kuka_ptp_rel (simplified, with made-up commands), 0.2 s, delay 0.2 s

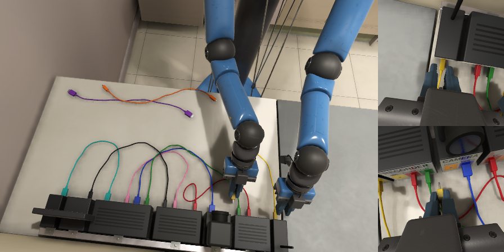R joints -17 27 76 -10 -71 17, 696 -62 71, 55 0 -84, 1 -100 0, 10. L joints -13 38 63 -6 -75 14, 734 88 84, 44 0 -90, 1 -100 0, 16. Torso joints 713. Base. Camera 851 -216 888, -41 -2 -91, -12 99 3

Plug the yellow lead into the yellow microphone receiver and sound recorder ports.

R: PTP_REL {A1 -2.29, A2 3.29, A3 -5.77, A4 -1.30, A5 2.18, A6 3.06}
R: GRIP(0.0)
L: PTP_REL {A1 2.62, A2 -6.52, A3 10.66, A4 1.09, A5 -3.04, A6 -2.86}
